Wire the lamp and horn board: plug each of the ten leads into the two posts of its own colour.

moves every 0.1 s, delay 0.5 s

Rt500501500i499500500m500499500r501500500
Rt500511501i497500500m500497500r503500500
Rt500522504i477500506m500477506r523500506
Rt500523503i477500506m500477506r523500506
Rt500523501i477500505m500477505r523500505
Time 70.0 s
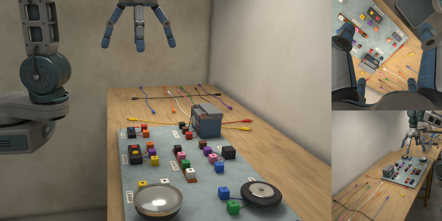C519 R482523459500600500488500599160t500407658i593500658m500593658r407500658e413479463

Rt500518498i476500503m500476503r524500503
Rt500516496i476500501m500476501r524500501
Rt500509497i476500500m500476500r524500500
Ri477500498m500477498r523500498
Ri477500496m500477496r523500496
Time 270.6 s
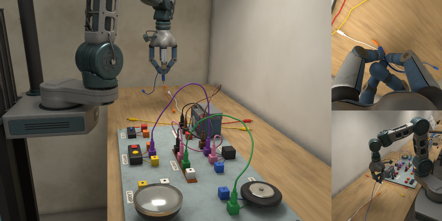C519 R503553546501600502494498600000t500480657i510500657m500477609r490500657e457473490

R562499507503507494500
R562499507503508494500
R562499506502508494500
R562500500502508494500
R559500491503509495500
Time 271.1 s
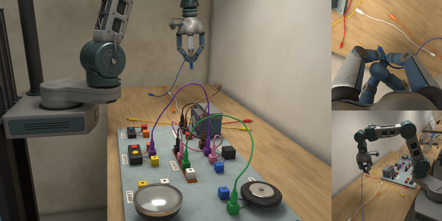C519 R533546549507600503509497600000t500480657i510500657m500477609r490500657e471478503

R552500474502509495500
R542500459501509495500
R530500449500509495500e511507479
R521500442500509496500e505501470
R515500439500508497500e501497468
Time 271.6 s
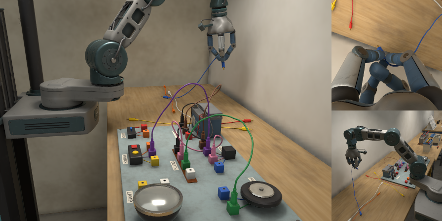C519 R565545550516599505523491597000t500480657i510500657m500477609r490500657e491489515

R513499439500507498500e500497468
R512499440499507498500e501499471
R511499440499508497500e501499472
R509498440499508497500
R506496439499508497500
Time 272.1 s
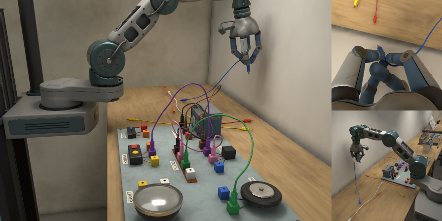C519 R581545523523597503538488592000t500480657i510500657m500477609r490500657e497492503

R503493440499508496500
R500491440499508496500
R497489440498507496500
R495489440498507496500
R492489441499508495500
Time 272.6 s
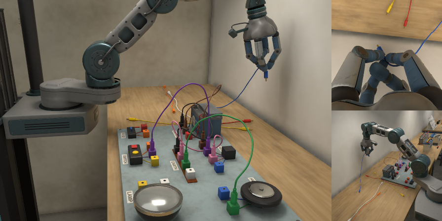C519 R586544491528596498549488586000t500480657i510500657m500477609r490500657e497492488

R487492441501508496500
R479497444503507498500
R470504448506507500500
R462511456509507502500
R455516463512506503500
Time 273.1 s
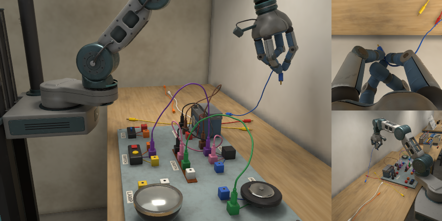C519 R584539458534594492560485579000t500480657i510500657m500477609r490500657e491489474

R452520468514505504500
R450523471515504504500e472500461
R450526472515502501500e470501461
R451528473516501498500
R456528476516500495500
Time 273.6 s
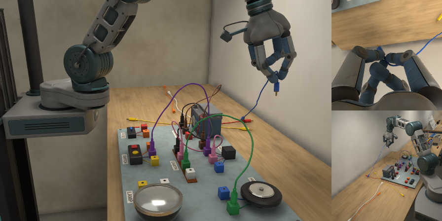C519 R567542433533594498570477568000t500480657i510500657m500477609r490500657e477484455

R463528480515499493500
R475529486510499494500
R486530493506499496500
R496532498
R499531499
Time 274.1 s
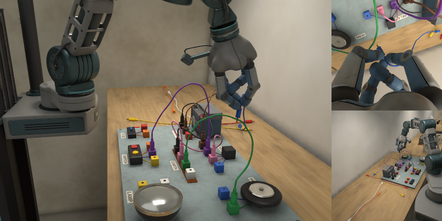C519 R542555418535591522572459556000t500480657i510500657m500477609r490500657e461484437

R500525500
R500518501
R500509500
hold
hold
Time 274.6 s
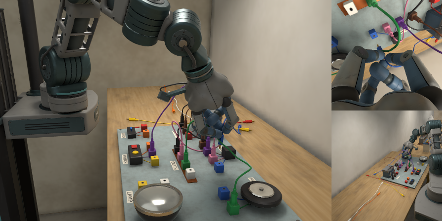C519 R535571415540586532568449552000t500480657i510500657m500477609r490500657e458487429

hold
hold
R501503502
R501505503
R501506502
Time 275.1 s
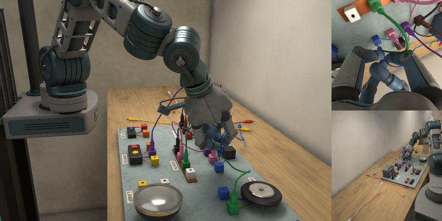C519 R535576415540586532568449552000t500480657i510500657m500477609r490500657e459488428

R501506501
R500506500
R500505500
hold
hold
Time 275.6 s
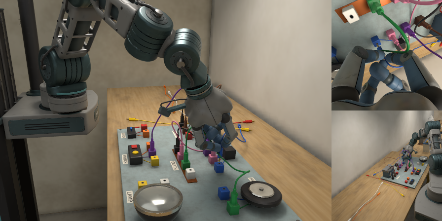C519 R535578415540586532568449552000t500480657i510500657m500477609r490500657e459489428

R500502500
hold
hold
R499501499502500499500
R498501498503500497500
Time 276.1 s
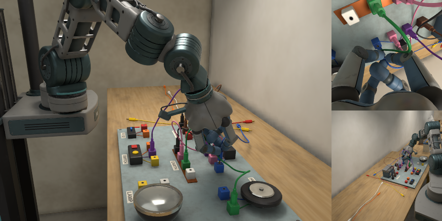C519 R535579415540586532568449552000t500480657i510500657m500477609r490500657e460489428

R497503496504500497500
R497505497504500497500
R499508498
R500511499r504500498
R500512500i497500499r505500497
R499514500t500499501i496500499r507500497
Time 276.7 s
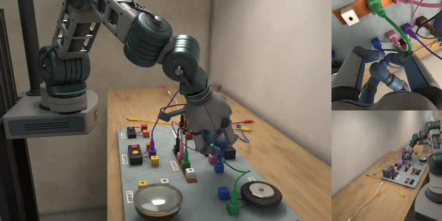C519 R535580415542584534567446551000t500480657i510500657m500477609r490500657e459490425

R500515500i494500498r508500496
R500516500i492500497r509500496
R500514501i489500495r511500495
Ri486500493r512500495
hold
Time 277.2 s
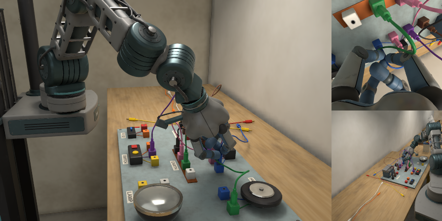C519 R535583414544582536565443550000t500480657i509500657m500477609r491500656e459492423

hold
Rt500481500i509500500r491500500
Rt500485497
R499509500t500486496i509500500r491500500
Rt500475501i509500499r491500499
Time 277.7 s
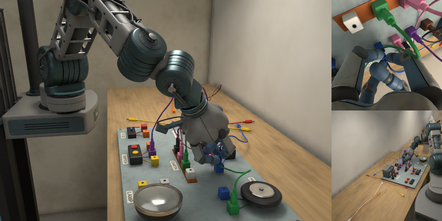C519 R535584414545582536565442550000t500479658i510500658m500477609r491500657e460493423

Rt500475504i506500500r492500500
Rt500486502i503500500r496500500
Rr499500501
Rt500499501
hold
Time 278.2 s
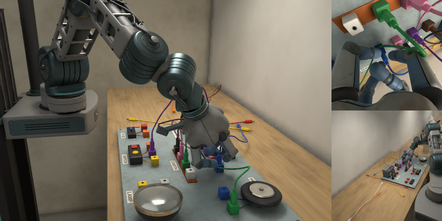C519 R535587415544582536566443549000t500461655i520500657m500477609r482500657e460494423

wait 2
R498495498
R494489495
R489480490
R485471488500501500500
R485459489500505503500
R488449491500510507500
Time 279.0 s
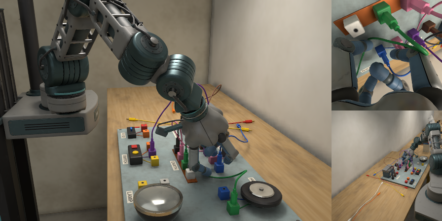C519 R535587414544582536566443549009t500449658i523500657m500477609r478500657e460493423

R494443495499517511500
R500442502498523513500
R506443512499528513500
R511448522500531513500
R517460534501533512500
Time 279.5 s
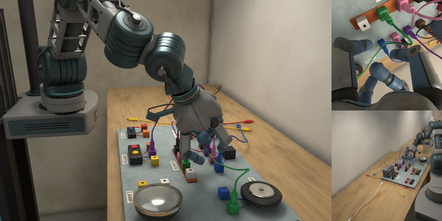C519 R528571409543584533570445546009t500448658i523500657m500477609r478500657e452486426

R523473546503533511500e510491537
R527486554504530509500e513494535
R527495554504528507500e515496534
R527500555504527505500e516498533
R527500555504526505500e518499531
